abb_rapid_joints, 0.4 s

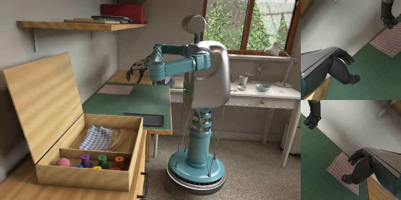R joints 99 35 -92 128 35 -91 93, 514 -92 153, 26 0 -97, 97 2 26, 47, tips 15 16 124, 24 78 126, 6 78 125. L joints 90 35 -82 129 31 -97 88, 511 97 152, 26 0 -97, -97 -2 -26, 47, tips 15 -16 124, 24 -77 125, 6 -78 126. Torso joints 236. Base. Camera 310 1599 532, 5 -94 -32, -100 -7 4
T_ROB_R: MoveAbsJ [99.1,34.8,-92.3,128.3,34.6,-91.0,92.9], vmax, fine, tool0;
T_ROB_R: g_MoveTo 47.2;
T_ROB_R: Set_thumb [15.4,15.6,124.3];
T_ROB_R: Set_index [24.1,78.1,125.5];
T_ROB_R: Set_middle [6.5,77.7,125.2];
T_ROB_L: MoveAbsJ [89.5,34.8,-82.5,129.1,31.0,-97.3,87.5], vmax, fine, tool0;
T_ROB_L: g_MoveTo 47.0;
T_ROB_L: Set_thumb [15.2,-15.7,124.3];
T_ROB_L: Set_index [24.0,-77.4,125.4];
T_ROB_L: Set_middle [6.5,-78.0,125.6];
Set_torso [235.8];
Set_base [0.0,0.0,0.0];

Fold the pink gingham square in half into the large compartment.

T_ROB_R: MoveAbsJ [99.1,34.7,-92.3,128.2,34.7,-90.9,92.8], vmax, fine, tool0;
T_ROB_R: g_MoveTo 47.5;
T_ROB_R: Set_thumb [15.4,15.7,124.3];
T_ROB_R: Set_middle [6.2,77.9,124.8];
T_ROB_L: MoveAbsJ [89.5,34.8,-82.5,129.1,31.0,-97.2,87.5], vmax, fine, tool0;
T_ROB_L: g_MoveTo 47.3;
T_ROB_L: Set_thumb [15.2,-15.8,124.3];
T_ROB_L: Set_index [24.0,-77.5,125.4];
T_ROB_L: Set_middle [6.1,-78.5,125.2];
Set_base [0.9,-91.0,0.2];
